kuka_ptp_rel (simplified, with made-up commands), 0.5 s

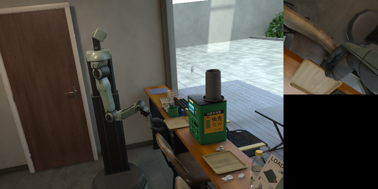R joints -48 1 118 19 -94 146, 345 437 11, 3 93 -38, -1 -38 -93, 32, tips 20 31 149, 31 82 150, 8 82 150, -13 48 80. Torso joints 672. Base. Camera 2092 13 881, -94 15 -31, 19 98 -11

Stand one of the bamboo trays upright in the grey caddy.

PTP_REL {A1 -3.04, A2 3.05, A3 -3.81, A4 -1.32, A5 1.59, A6 2.28}
